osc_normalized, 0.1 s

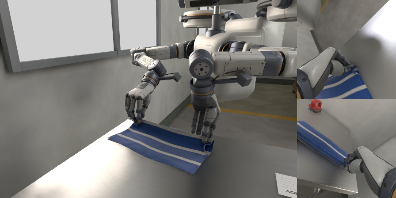R 440 141 938, 22 19 -96, 76 58 29, 0, tips 16 42 125, 23 52 126, 3 49 126, -13 47 121, -27 49 109. L 293 341 935, 24 19 -95, 75 58 31, 0, tips 14 -39 125, 20 -50 126, 4 -49 125, -13 -48 122, -27 -49 109. Camera 615 790 1220, -30 -91 -29, -95 32 -2

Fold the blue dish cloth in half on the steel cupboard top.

[-0.041, -0.027, -0.015, -0.005, 0.018, -0.001, 0.99, 0.000, 0.000, 0.000, 0.000, 0.000, 0.000, 0.000, 0.000, 0.000, 0.000, 0.000, 0.000, 0.000, 0.000, 0.000, -0.034, -0.027, -0.017, -0.010, 0.003, 0.002, 1.00, 0.000, 0.000, 0.000, 0.000, 0.000, 0.000, 0.000, 0.000, 0.000, 0.000, 0.000, 0.000, 0.000, 0.000, 0.000]
